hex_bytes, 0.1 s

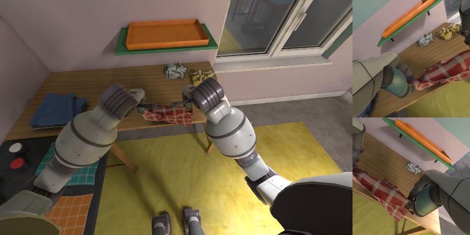R 54 505 423, -2 100 8, -11 -8 99, 0, tips 21 52 151, 29 70 153, 6 69 153. L -164 505 401, -1 100 9, 12 9 -99, 0, tips 21 -52 152, 30 -70 155, 6 -65 153. Base. Head -6 55. Camera 749, 0 82 58, 100 0 0

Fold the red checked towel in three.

800800800800800800FFF800800800800800800800800800800800800800800800FFF800800800800800800800800800800800800800800
